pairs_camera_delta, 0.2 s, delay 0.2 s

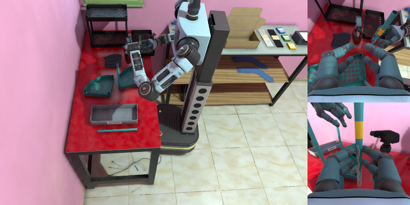R -98 -402 1673, -82 42 -39, -57 -67 47, 8, tips 19 -11 130, 19 13 130, -19 13 130, -19 -11 130. L -156 -365 1538, -16 -21 96, 97 -19 12, 24, tips 19 20 131, 19 -20 131, -19 -20 131, -19 20 131. Base. Camera 1266, 6 -61 -79

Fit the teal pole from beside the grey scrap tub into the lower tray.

R: position x=+0 y=+1 z=+0 grip=-8 thumb thumb_x=+0 thumb_y=+29 thumb_z=-18 index index_x=+0 index_y=-42 index_z=-33 middle middle_x=+0 middle_y=-42 middle_z=-33 ring ring_x=+0 ring_y=+40 ring_z=-32 | L: position x=-8 y=+58 z=-76 rotation rx=-3.4 ry=-0.5 rz=-15.9 grip=-1 index index_x=+0 index_y=+0 index_z=+0 middle middle_x=+0 middle_y=+0 middle_z=+0 ring ring_x=+0 ring_y=+0 ring_z=+0 | base forward=+0 left=+0 turn_left=+0.0
